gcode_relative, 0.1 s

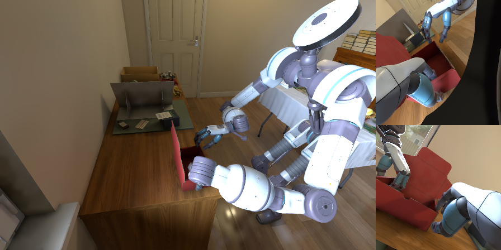R 651 17 73, 60 1 -80, 80 -3 60, 36, tips 21 31 153, 30 89 155, 6 85 154. L 738 233 28, -1 2 -100, 1 100 2, 6, tips 23 -46 152, 30 -72 154, 6 -72 154. Base. Camera 926 737 726, -21 -80 -56, -97 23 4

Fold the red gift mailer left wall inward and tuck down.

T1 G91 G1 X0.0 Y0.0 Z0.0 A0.0 B0.0 C0.0 S21.1
T1 M100 (index) -0.1 -1.2 -0.4
T2 G91 G1 X0.0 Y0.0 Z0.0 A0.0 B0.0 C0.0 S0.0
